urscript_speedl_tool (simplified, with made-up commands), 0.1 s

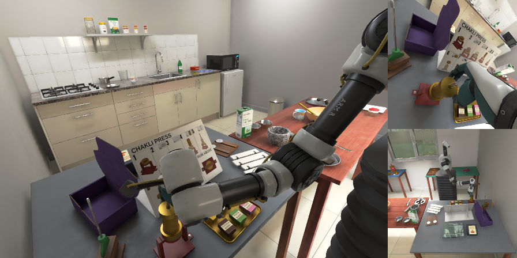R -87 416 394, 0 100 1, -35 -1 94, 32, tips -7 27 120, 25 75 125, 7 73 125, -10 40 60, -21 41 54. Base. Camera 594, -2 41 91, 100 5 0

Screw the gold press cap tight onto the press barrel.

speedl(in_tool([0.004, 0.001, 0.000, -0.04, 0.01, 0.21]), a=5)
rq_move(211)
set_thumb([0.000, 0.000, 0.000])
set_index([0.000, 0.000, 0.000])
set_middle([0.007, 0.008, 0.011])
set_ring([0.001, 0.010, -0.015])
set_little([0.000, 0.003, -0.012])
set_base([0.000, 0.000, 0.00])
